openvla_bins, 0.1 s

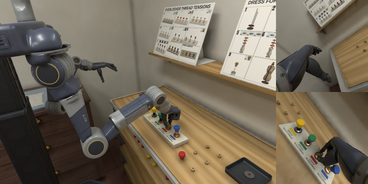R 155 161 910, 8 91 41, 67 -36 65, 4, tips 16 32 124, 16 57 126, 7 45 63, -10 43 56, -22 42 51. L -198 -115 1249, 52 67 53, -74 67 -11, 96, tips 15 12 123, 21 -106 124, 4 -106 125, -13 -107 122, -28 -104 102. Base. Camera 589, -8 -91 -41

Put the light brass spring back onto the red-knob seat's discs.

128 128 128 128 128 128 17 128 127 128 128 129 128 128 128 128 128 128 128 128 128 128 128 128 128 128 128 128 255 128 128 128 128 128 128 128 128 128 128 128 128 128 128 128 128 128 128
